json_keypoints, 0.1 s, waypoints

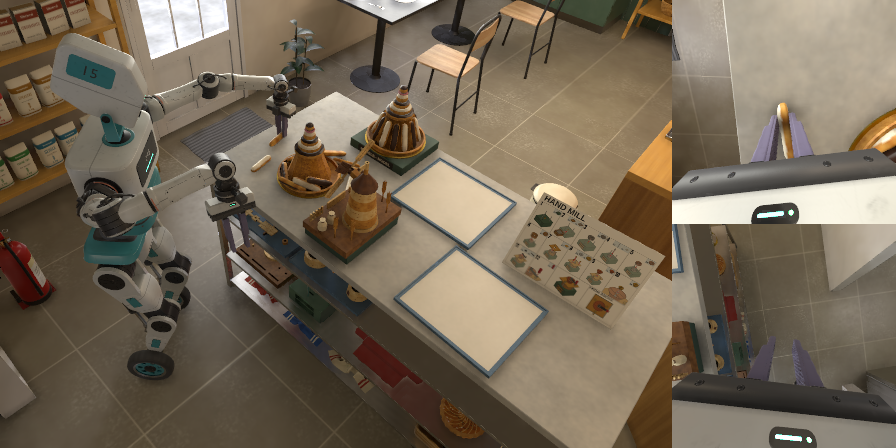R 503 -364 314, 13 -22 -97, -87 -50 0, 32. L 551 562 25, 0 0 -100, 84 -55 0, 20. Base. Camera 729 -1347 1469, 4 68 -73, 100 0 5
{"right": {"points": [487.8, -337.8, 430.1, 525.7, -351.6, 314.1, 480.8, -377.4, 314.1]}, "left": {"points": [551.3, 562.6, 145.1, 568.1, 551.5, 25.1, 534.7, 573.4, 25.1]}, "base": [0.0, 0.0, 0.000]}

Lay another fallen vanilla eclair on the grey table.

{"right": {"points": [487.9, -337.9, 430.1, 525.8, -351.6, 314.1, 480.9, -377.4, 314.0]}, "left": {"points": [550.5, 562.6, 145.2, 566.1, 552.6, 25.2, 535.3, 572.8, 25.2]}, "base": [0.1, 0.0, 0.000]}
